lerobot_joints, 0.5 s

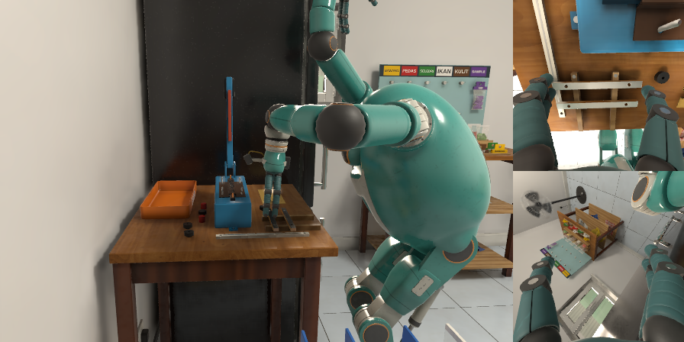R joints 160 -4 41 79 2 115 26, 120 -243 624, -49 -50 -71, 70 26 -66, 126, tips 0 -75 146, 12 74 147, -12 74 147. L joints 90 81 -59 131 -93 86 -12, 416 220 65, 10 -1 -99, 9 -100 2, 126, tips 0 73 145, 12 -73 147, -12 -72 147. Torso joints 393. Base. Camera 386 1253 381, 6 -97 -21, -100 -7 1
{"right_j1.pos": 159.7, "right_j2.pos": -4.2, "right_j3.pos": 41.5, "right_j4.pos": 79.2, "right_j5.pos": 2.3, "right_j6.pos": 114.9, "right_j7.pos": 25.7, "right_grip.pos": 100, "right_thumb_x.pos": 0.0, "right_thumb_y.pos": -74.9, "right_thumb_z.pos": 145.6, "right_index_x.pos": 11.5, "right_index_y.pos": 73.6, "right_index_z.pos": 146.7, "right_middle_x.pos": -11.5, "right_middle_y.pos": 73.6, "right_middle_z.pos": 146.7, "left_j1.pos": 89.9, "left_j2.pos": 80.6, "left_j3.pos": -59.3, "left_j4.pos": 131.4, "left_j5.pos": -93.2, "left_j6.pos": 86.3, "left_j7.pos": -12.1, "left_grip.pos": 100, "left_thumb_x.pos": 0.0, "left_thumb_y.pos": 73.4, "left_thumb_z.pos": 145.5, "left_index_x.pos": 11.5, "left_index_y.pos": -72.6, "left_index_z.pos": 147.0, "left_middle_x.pos": -11.5, "left_middle_y.pos": -72.5, "left_middle_z.pos": 146.6, "t1.pos": 393.4, "forward.pos": 0.0, "left.pos": 0.0, "turn_left.pos": 0.0}

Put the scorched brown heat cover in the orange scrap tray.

{"right_j1.pos": 159.8, "right_j2.pos": -4.2, "right_j3.pos": 41.5, "right_j4.pos": 79.1, "right_j5.pos": 2.3, "right_j6.pos": 115.0, "right_j7.pos": 25.7, "right_grip.pos": 100, "right_thumb_x.pos": 0.0, "right_thumb_y.pos": -74.9, "right_thumb_z.pos": 145.6, "right_index_x.pos": 11.5, "right_index_y.pos": 73.6, "right_index_z.pos": 146.7, "right_middle_x.pos": -11.5, "right_middle_y.pos": 73.6, "right_middle_z.pos": 146.8, "left_j1.pos": 95.9, "left_j2.pos": 83.2, "left_j3.pos": -55.6, "left_j4.pos": 125.9, "left_j5.pos": -81.9, "left_j6.pos": 92.8, "left_j7.pos": -53.9, "left_grip.pos": 71, "left_thumb_x.pos": 0.0, "left_thumb_y.pos": 55.9, "left_thumb_z.pos": 145.6, "left_index_x.pos": 11.5, "left_index_y.pos": -50.5, "left_index_z.pos": 147.0, "left_middle_x.pos": -11.5, "left_middle_y.pos": -48.4, "left_middle_z.pos": 146.7, "t1.pos": 393.4, "forward.pos": 0.0, "left.pos": 0.0, "turn_left.pos": 0.0}
